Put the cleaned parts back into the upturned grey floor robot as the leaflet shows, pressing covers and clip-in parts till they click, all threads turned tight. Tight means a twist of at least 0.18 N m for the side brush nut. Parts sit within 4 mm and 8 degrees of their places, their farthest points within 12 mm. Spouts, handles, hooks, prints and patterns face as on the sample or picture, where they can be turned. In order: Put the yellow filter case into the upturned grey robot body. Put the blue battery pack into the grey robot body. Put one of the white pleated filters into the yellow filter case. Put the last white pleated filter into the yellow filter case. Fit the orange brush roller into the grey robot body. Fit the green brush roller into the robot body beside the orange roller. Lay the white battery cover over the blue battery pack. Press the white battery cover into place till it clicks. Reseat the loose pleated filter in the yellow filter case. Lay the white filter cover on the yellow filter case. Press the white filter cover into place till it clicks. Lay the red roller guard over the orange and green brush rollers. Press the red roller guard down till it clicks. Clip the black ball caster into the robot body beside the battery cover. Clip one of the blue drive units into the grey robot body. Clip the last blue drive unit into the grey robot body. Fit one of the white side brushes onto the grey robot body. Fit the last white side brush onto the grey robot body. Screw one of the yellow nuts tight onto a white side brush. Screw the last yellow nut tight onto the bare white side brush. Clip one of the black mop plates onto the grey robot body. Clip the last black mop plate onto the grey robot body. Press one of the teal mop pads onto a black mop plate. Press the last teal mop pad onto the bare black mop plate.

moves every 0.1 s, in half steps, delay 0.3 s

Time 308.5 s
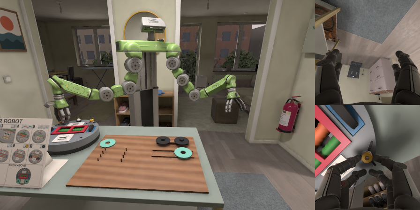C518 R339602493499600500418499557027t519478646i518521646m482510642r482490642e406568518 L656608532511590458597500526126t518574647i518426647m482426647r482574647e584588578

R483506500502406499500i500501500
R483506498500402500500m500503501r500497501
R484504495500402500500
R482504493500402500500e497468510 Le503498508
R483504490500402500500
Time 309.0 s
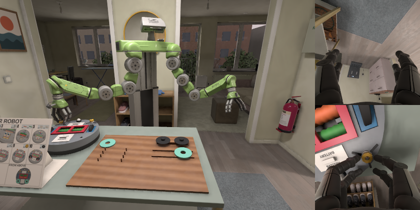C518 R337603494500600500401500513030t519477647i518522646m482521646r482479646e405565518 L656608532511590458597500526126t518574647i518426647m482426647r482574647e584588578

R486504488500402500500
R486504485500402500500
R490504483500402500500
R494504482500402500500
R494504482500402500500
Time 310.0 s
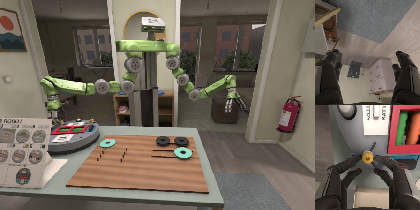C518 R332603489501600500515500401031t519477647i518523646m482522646r482478646e401553516 L656608532511590458597500526126t518574647i518426647m482426647r482574647e584588578

R508504487501410502500e513506508
R506504491500444500500e510504510
R501504494500480500500e506498511
hold
hold
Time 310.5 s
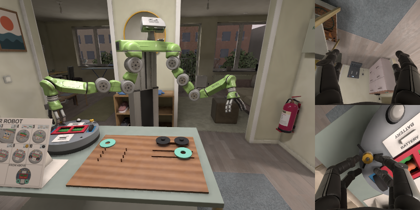C518 R334603485500600500587500451031t519477647i518523646m482522646r482478646e403551514 L656608532511590458597500526126t518574647i518426647m482426647r482574647e584588578

Rt500503500i500498500m500498500r500503500
Rt500508500i500492500m500492500r500508500
Rt500512500i500489500m500488500r500511500
Rt500505500i500495500m500495500r500501500
R498504497t500506496i500491496m500493496r500508496
Rt500515492i500477489m500482490r500519490
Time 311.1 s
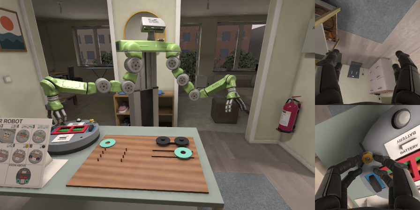C518 R335603485500600500591500459025t519480647i518521646m482520647r482480647e403552514 L656608532511590458597500526126t518574647i518426647m482426647r482574647e584588578

Rt500524487i500467481m500472483r500530482
Rm500478487r500523486
R496502498500508500500t500525488i500467482m500479488r500521488
R490502500500546500500i500467483r500521489
R486502505500586500500m500480489
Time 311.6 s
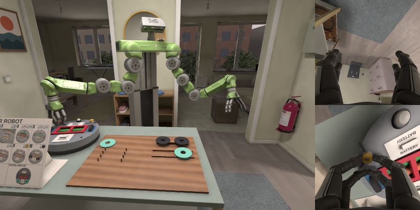C518 R335603485500600500591500459018t519483646i518517646m482505641r482495641e403552514 L656608532511590458597500526126t518574647i518426647m482426647r482574647e584588578

R486502508500604500500
R489502508502600499500
R494502505502564499500
R494502499500524500500
hold
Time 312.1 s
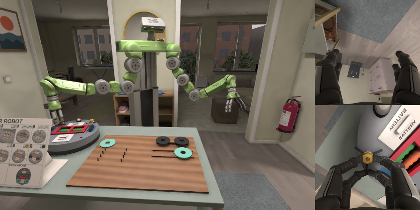C518 R333603487500600500557500418018t519484646i518518646m482505642r482495642e402555515 L656608532511590458597500526126t518574647i518426647m482426647r482574647e584588578

hold
R497502502500544500500
R496502511500590500500
R497502512500608500500
R501502512500600500500
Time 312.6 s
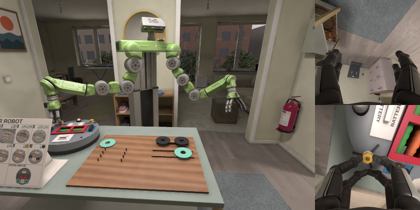C518 R332603488500600500532500405018t519484646i518518646m482505642r482495642e401556515 L656608532511590458597500526126t518574647i518426647m482426647r482574647e584588578

R501502504502562499500
R497502500502524499500
hold
hold
R500502500500534500500
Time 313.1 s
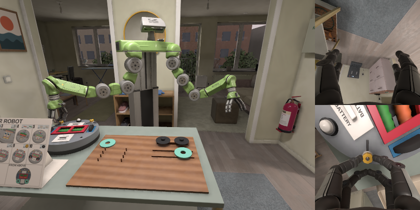C518 R333603491500600500455500411018t519484646i518518646m482505642r482495642e401561517 L656608532511590458597500526126t518574647i518426647m482426647r482574647e584588578

R504502505500568500500
R505502506499580498500e508506514
R505502504499578498500e509502516
R503502500500550500500
R499502498500518500500
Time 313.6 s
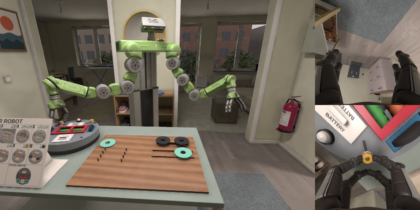C518 R334603492500600500432500426018t518483646i518517646m482505642r482495642e402563517 L656608532511590458597500526126t518574647i518426647m482426647r482574647e584588578

hold
hold
R499502498500516500500
R502502499500528500500e507492510
R500502497500520500500i499466481m500479488
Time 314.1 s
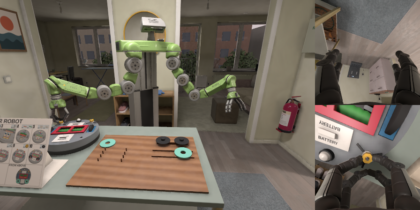C518 R335603493500600499411500455018t518483646i518518646m482505642r482495642e403564518 L656608532511590458597500526126t518574647i518426647m482426647r482574647e584588578

hold
hold
hold
hold
Ri499466481
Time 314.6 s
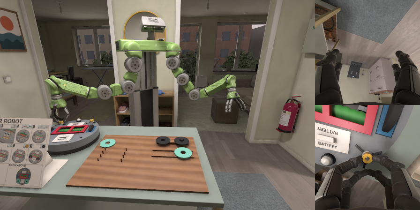C518 R335603493500600499406499466019t517483646i518518646m482505642r482495642e403564518 L656608532511590458597500526126t518574647i518426647m482426647r482574647e584587578

Ri499466481
Ri498466481
Ri498466481
Ri498466481
Ri498466481
Ri498466481
Rt501513495i499481492m500489494r500511494
Rt500499500i500499500m500499500r500501500
Ri500501500m500501500r500499500
R498502497t500499500i500501500m500501500r500499500
Rt500499500i500501500m500501500r500498500
Rt500498500i500502500m500502500r500498500
Rt501493500i500507500m500512502r500487502
Rm500514503r500485503
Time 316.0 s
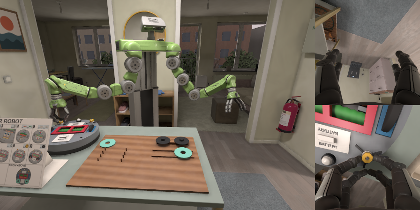C518 R335602493500600499406499467024t517480647i518520647m482508642r482493643e403564518 L656608532511590458597500526126t518574647i518426647m482426647r482574647e584587578

Rt501497500i500504500m500513503r500486503
Ri500501500m500509502
R506492491i500499500r500495501
R522466476m500503501e520462503 Le502500506
R540458460502492499500e534448499 Le503500508
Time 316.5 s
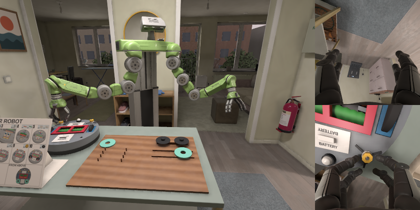C518 R335602493500600499406499467037t518474647i518527647m482521645r482478646e403564518 L656608532511590458597500526126t518574647i518426647m482426647r482574647e584587578

R558472447503476500500e548456497 Le503500508
R569488438503466500500e558468497 Le503500508
R575498431503464500500e559480495
R580504427501464502500e560490497 Le502498509
R583506427501464502500e556500495
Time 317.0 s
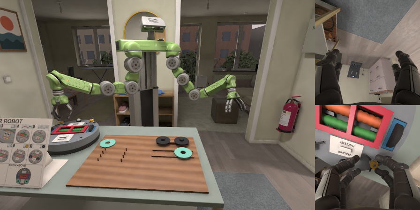C518 R346594485499600500410499456035t518475647i518526647m482525647r482475646e409557516 L656608532511590458597500526126t518574647i518426647m482426647r482574647e584587578

R585506431503466500500e552502496
R585504431503466500500e550502497
R586506435503466500500e548502501
R589506438503466500500e548500504
R591506439503466500500e548502504
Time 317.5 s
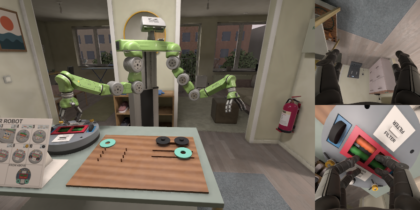C518 R369593467496600502430498429035t518475647i518526647m482525647r482475646e424557512 L656608532511590458597500526126t518574647i518426647m482426647r482574647e583587578

R593504440500466500500e546502505
R595506446500464500500e546498508
R597504449503464500500e542500506 Le504496509
R598506454503464500500e542500506
R600508457501464502500e542498513
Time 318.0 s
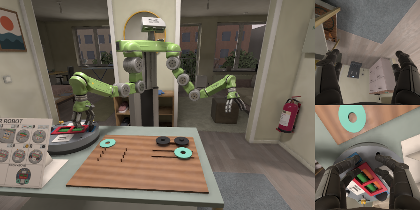C518 R394594451494600501456499410035t518475647i518526647m482525647r482475646e435559509 L656608532511590458597500526126t518574647i518426647m482426647r482574647e584588578

R602506463500464500500e543496518
R604504469500466500500e542496519
R604504475498466501500e540500520
R606506481498464501500e538502521 Le506500508
R606506488500464503500e539500526
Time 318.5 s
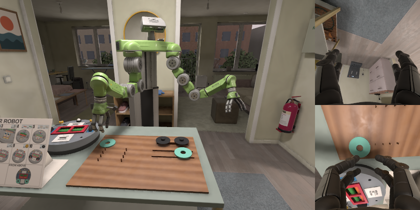C518 R423594441491600500489499401035t518475647i518526647m482525647r482475646e445560507 L656608532511590458597500526126t518574647i518426647m482426647r482574647e584587578

R608506497501466502500e536504525 Le504496509
R608506501500468500500
R608506504500468500500
R606506508500466500500
R607506509500466500500
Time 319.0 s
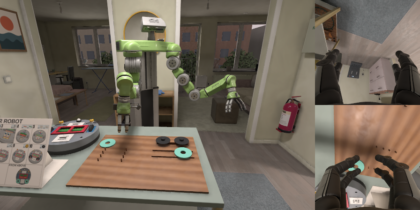C518 R452593439488599496522499403035t518475647i518526647m482525647r482475646e455563509 L656608532511590458597500526126t518574647i518426647m482426647r482574647e584588578

R607506509500466503500
R607506509500466503500
R600512507500466500500
R588524507500470500500e525500514
R568542504500478500500e520510513 Le504496509
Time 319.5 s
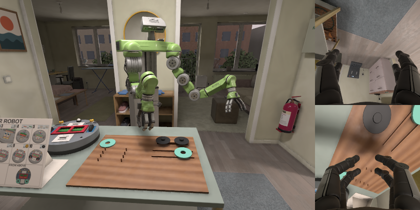C518 R482594442487599492552499415035t518475647i518526647m482525647r482475646e464564511 L656608532511590458597500526126t518574647i518426647m482426647r482574647e584588578

R543558500e509520516
R523552498e504520515 Le506500508
R508530497e501508514
R502510496
hold
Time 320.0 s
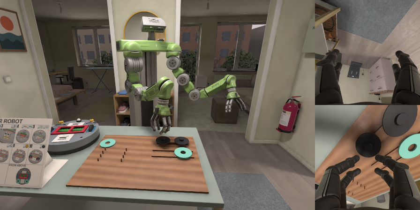C518 R500603444488599490567500426035t518475647i518526647m482525647r482475646e471567511 L656608532511590458597500526126t518574647i518426647m482426647r482574647e583588578

hold
R500528497
R502550496500498500500
R501552494
R499544496
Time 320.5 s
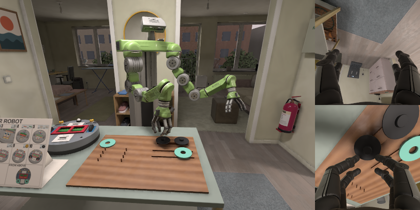C518 R501605444489599489567499426035t518475647i518526647m482525647r482475646e471569511 L656608532511590458597500526126t518574647i518426647m482426647r482574647e583588578

R500528497
R500512497
hold
hold
hold
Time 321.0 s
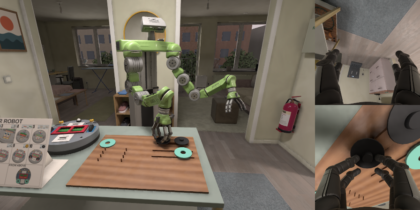C518 R501614444489599489568500427035t518475647i518525647m482525647r482475646e470575513 L656608532511590458597500526126t518574647i518426647m482426647r482574647e583588578

hold
R501506494
R502508496i500501500
R502508496
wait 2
Rt500506500i500495500m500494500r500505500
Rt500511500i500489500m500489500r500510500
Rt500513500i500488500m500488500r500511500
Rt500509500m500492500
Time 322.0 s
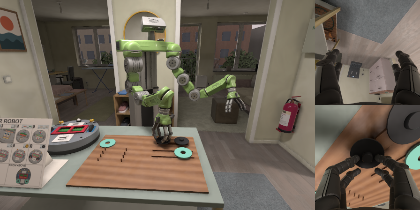C518 R501614444489599489568500427035t518475647i518525646m482525647r482475646e470575512 L656608532511590458597500526126t518574647i518426647m482426647r482574647e583588578

Rt500504497i500494497m500495497r500504498
Rt500508495i500488494m500491495r500508496
Rt500511494i500483492m500488494r500511494
Ri500484494m500491496
R499488496t500512496m500494498r500506498
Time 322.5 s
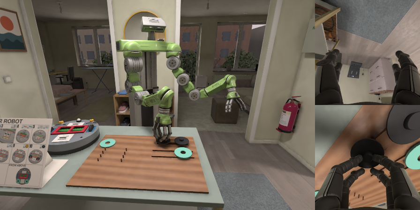C518 R501614444489599489568500427020t518482648i518518647m482513646r482486646e470575512 L656608532511590458597500526126t518574647i518426647m482426647r482574647e583588578

R499456496
R491428494t500508498i500489497m500501501r500500501
R477414492t500505499i500493498m500505502r500496502
R455418486t500506498i500491497m500503501r500498501
R430436480503496500500t500508497i500489496m500499500r500501500
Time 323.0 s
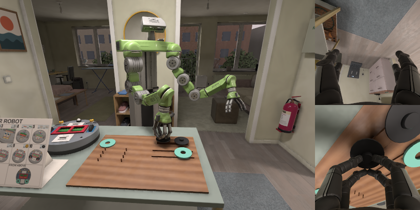C518 R501610444489599489568500427018t518483646i518517646m482505642r482493642e471573512 L656608532511590458597500526126t518574647i518426647m482426647r482574647e583588578

R411462475503492500500t500509497i500487496m500496499r500503499e472470509
R398486471501492502500t500510496i500486495m500495498r500505498e470494507 Le506500508
R393498471501494502500t500511496i500484494m500495498r500505498e469502508
R391504472501494502500t500512495m500495497r500505497
R391506475500492503500t500510497i500486495m500497499r500503499
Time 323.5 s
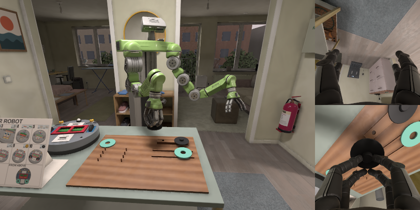C518 R487590441490599489570499429019t518483647i518518646m482507643r482492643e466561510 L656608532511590458597500526126t518574647i518426647m482426647r482574647e584588578

R389504476498492501500t500508497i500488496m500499500r500501500
R390504477500492500500t500507497i500489496m500501500r500499500
R390506477501494502500t500505498i500493497m500504501r500496501
R390508480500494503500t500506498i500491497m500502500r500498500
R388506481500492503500t500508498i500489497m500499500r500501500
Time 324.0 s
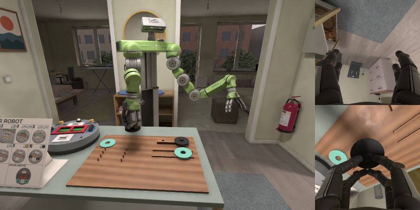C518 R457589435491599488575499434019t518483647i518517646m482506643r482492643e457563508 L656608532511590458597500526126t518574647i518426647m482426647r482574647e584588578

R388504484500492503500t500509497i500487496m500497499r500504499
R388504487500494500500t500510496i500486495m500495498r500505498
R387506490500494500500t500511496i500484494m500495498r500505498
R388506491498492501500t500511495i500483493m500495497r500505497
R388506494500492503500r500505498
